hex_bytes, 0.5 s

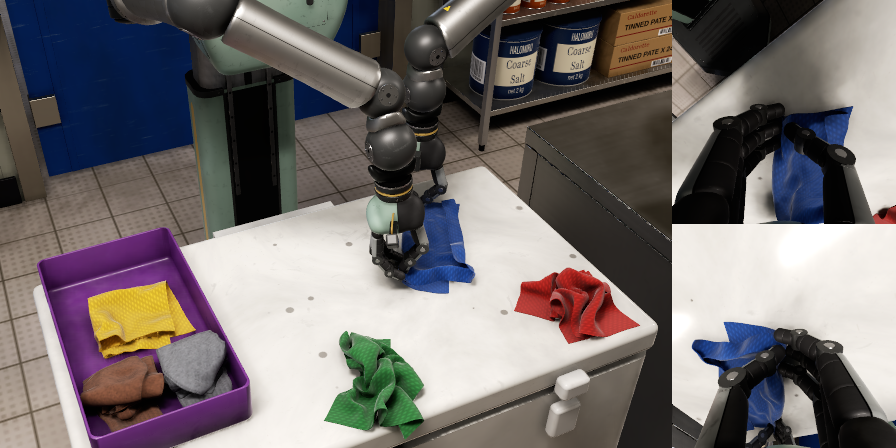R 103 892 1070, 10 100 0, -100 10 3, 0, tips 0 -8 145, 23 -1 144, 0 9 148, -23 -2 144. L 150 913 1282, 1 100 0, 97 -1 -23, 2, tips 0 9 142, 23 -9 145, 0 -10 145, -23 -9 145. Base. Camera 1780, 0 60 80, 100 0 0

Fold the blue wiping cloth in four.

800800800800800800FFF80080080080080080080080080080080080080180577B800800800FF38007F2805800818800800821800800810802800800800
